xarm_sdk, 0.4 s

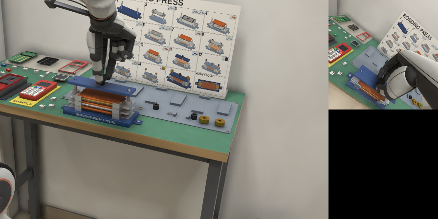R 553 -8 122, 1 3 -100, 99 11 1, 17, tips 22 44 176, 34 82 178, 9 82 178, -14 61 79, -31 60 72. Base. Camera -388 -464 523, 87 25 -43, 32 -94 9
arm.set_servo_cartesian([552.7, -8.1, 122.0, 179.4, -1.6, 96.6])
arm.set_gripper_position(106)
arm.move_thumb(21.7, 43.9, 176.4)
arm.move_index(33.8, 81.9, 178.0)
arm.move_middle(9.3, 82.4, 177.6)
arm.move_ring(-14.0, 61.1, 79.4)
arm.move_little(-31.3, 60.0, 72.3)
base.move(0.0, 0.0, 0.0)

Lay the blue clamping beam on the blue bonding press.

arm.set_servo_cartesian([552.8, -8.0, 114.3, 179.4, -1.5, 96.2])
arm.set_gripper_position(13)
arm.move_thumb(22.7, 70.1, 168.2)
arm.move_index(30.9, 68.3, 173.4)
arm.move_middle(7.9, 70.0, 172.1)
arm.move_ring(-14.2, 61.4, 79.0)
arm.move_little(-30.8, 59.9, 72.3)
base.move(-0.1, 0.2, 0.0)
